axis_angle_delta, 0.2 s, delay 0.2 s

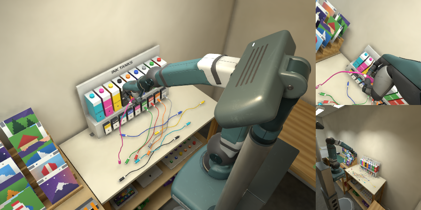R 485 54 392, 5 5 -100, 100 3 5, 1, tips 15 34 107, 19 54 110, 7 45 63. Base. Camera -111 531 1197, 46 -50 -74, -73 -68 1

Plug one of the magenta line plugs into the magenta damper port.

position: -1.5 4.2 -2.8; rotation: 0.08 -0.03 1.00 5.1; gripper: 0.0; thumb: 0.3 1.7 -1.1; index: 0.5 -2.3 -1.8; middle: 0.0 0.1 -0.2
base: 0.0 0.0 0.0
